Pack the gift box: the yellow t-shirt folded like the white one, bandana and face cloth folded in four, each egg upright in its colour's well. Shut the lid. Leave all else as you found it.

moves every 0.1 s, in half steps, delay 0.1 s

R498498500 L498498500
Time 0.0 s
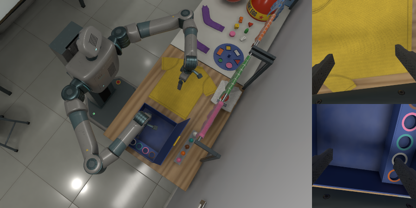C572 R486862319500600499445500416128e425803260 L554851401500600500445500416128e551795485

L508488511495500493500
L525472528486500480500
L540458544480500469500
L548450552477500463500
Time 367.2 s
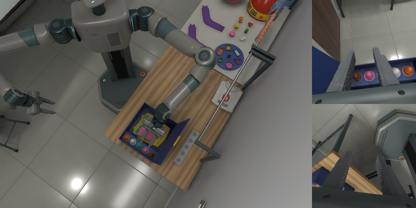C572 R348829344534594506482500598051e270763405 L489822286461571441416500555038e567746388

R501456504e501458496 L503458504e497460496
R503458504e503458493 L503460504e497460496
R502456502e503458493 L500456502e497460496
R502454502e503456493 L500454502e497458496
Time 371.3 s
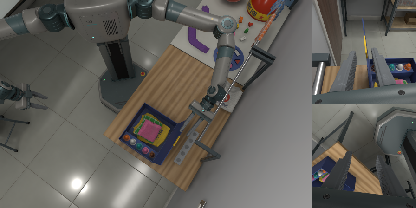C572 R348804344533594506482500598051e270737404 L542789300445552434418482554032e592739427

L468522467
L465522466
L467522465
L468522469500500498500
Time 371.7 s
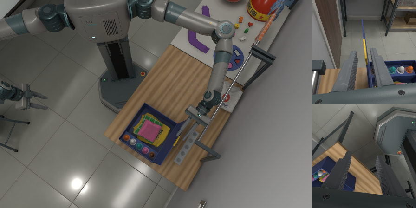C572 R348804344533594506482500598051e270737404 L537793294445552435418482554028e590741421

L478516480498500498497
L488506490
hold
L500496502500500500496
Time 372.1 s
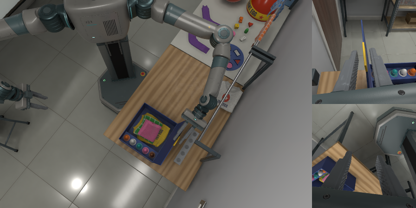C572 R348804344534594506482500598051e270737405 L533796290446552434418483554025e588742416

hold
L500498502500500500496
hold
L498498502500500500496
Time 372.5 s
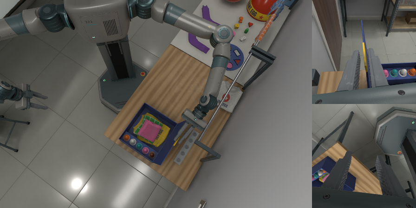C572 R348804344534594506482500598051e270737405 L533795290445552434418483554017e588742416

hold
L501498504500500500497
L501498504
L501498504500500500497
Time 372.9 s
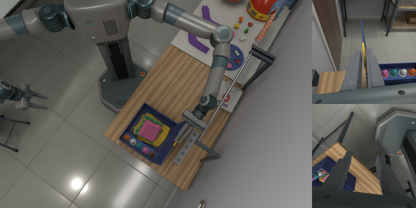C572 R348804344534594506482500598051e270737405 L533796290445552434418483554010e588742416

hold
L500498502500500500497
hold
hold
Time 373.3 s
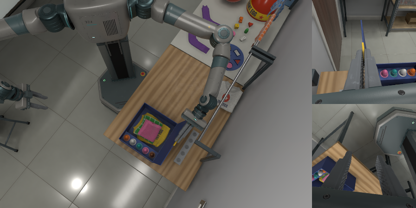C572 R348804344534594506482500598051e270737405 L533796290445552434418482554003e588742416

L500498502500500500506
L499496504498500498500
L491496508497500496500
L482494513495500493500e503476504
L473492521492500489500e503468504
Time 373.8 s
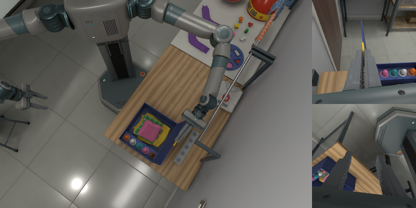C572 R348804344534594506482500598051e270737405 L533795290446552434418483554004e588742416

L462492527491500485500
L453494531489500482500
L453494531489500482500
L460496527491500485500e487424482
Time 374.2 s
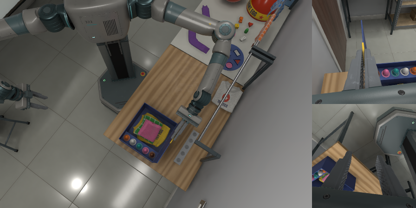C572 R348804344533594506482500598051e270737405 L528795293449553432417491555004e588735418

L462500525494504489500e492466487
L465502520496504491500e505528507
Re501502496 L475500519496502491500e514574522
L483500519496498491500e514576522
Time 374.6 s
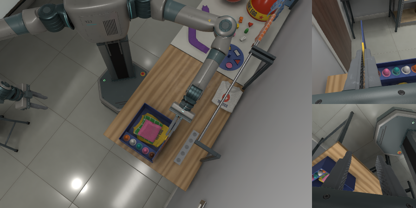C572 R348805344534594506482500598051e270737404 L521794298454553429417502556004e588726417

Re501498496 L478502524494498491500e509562517
Re501496496 L461504531489500486500e504562511
L448508538486500480500
L440510541484500477500
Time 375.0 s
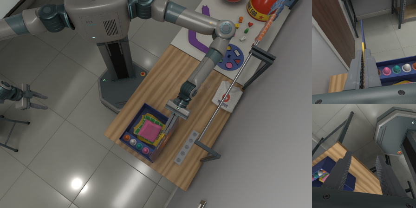C572 R348804344534594506482500598051e270737405 L516795301458553427417510555004e590739421

L446512538486500480500
L464508525490502488500
L484502513495502495500
hold
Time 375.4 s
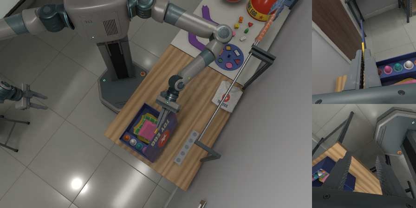C572 R348804344534594506482500598051e270737404 L507796307465552422419525553004e589748421

L498498502
hold
L495500505498502498500
L484504511495502495500
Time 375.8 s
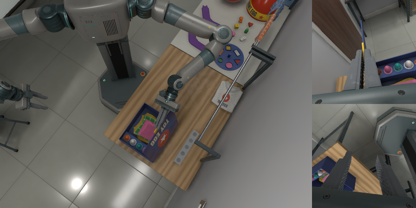C572 R348804344534594506482500598051e270737404 L507797307465552422419526553004e589749421

L471510521492502489500
L457516530489502484500
L447524536486502478500
L438532542483502475500
